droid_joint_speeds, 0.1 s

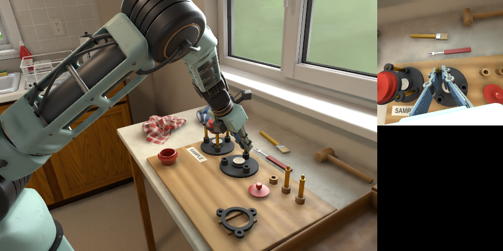R joints 36 53 52 99 -87 37 -110, 685 -5 77, 52 -5 -86, -10 -99 0, 11. Torso joints 324. Camera 37 -474 529, 60 68 -42, 73 -68 -8

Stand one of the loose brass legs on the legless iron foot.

[-0.02, 0.03, -0.03, 0.00, -0.05, -0.02, 0.05, 1.00, 0.000]
